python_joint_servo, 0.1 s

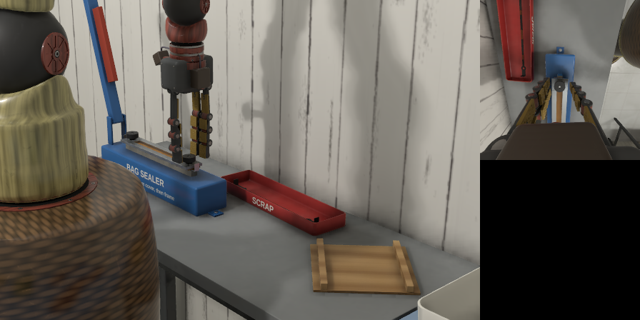R joints -31 6 40 105 0 29 110, 417 237 110, 0 0 -100, -98 -20 0, 44. Torso joints 250. Camera -273 -989 576, 52 79 -33, 84 -55 0
arm.servo_j([-0.548, 0.098, 0.702, 1.830, -0.001, 0.512, 1.921])
arm.gripper.move(0.044)
torso.move(0.250)

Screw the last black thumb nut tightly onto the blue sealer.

arm.servo_j([-0.548, 0.080, 0.689, 1.837, -0.001, 0.537, 1.920])
